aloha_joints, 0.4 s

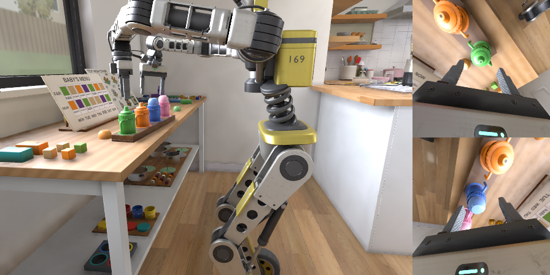R joints 96 47 -93 100 84 -89 -71, 488 -223 963, 16 -8 -98, 82 57 8, 76. L joints 101 3 -101 62 104 -86 -90, 518 -10 970, 1 0 -100, -54 84 0, 74. Torso joints 389. Base. Camera 104 897 1061, 12 -96 -26, -99 -12 0
[1.760, 0.058, -1.767, 1.083, 1.816, -1.498, -1.579, 0.68, 1.672, 0.816, -1.619, 1.751, 1.464, -1.556, -1.238, 0.69, 0.389, 0.000, 0.000, 0.000]

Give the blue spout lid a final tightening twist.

[1.760, 0.059, -1.767, 1.083, 1.816, -1.498, -1.579, 0.68, 1.647, 0.841, -1.582, 1.555, 1.624, -1.617, -1.332, 0.69, 0.389, 0.000, 0.000, 0.000]
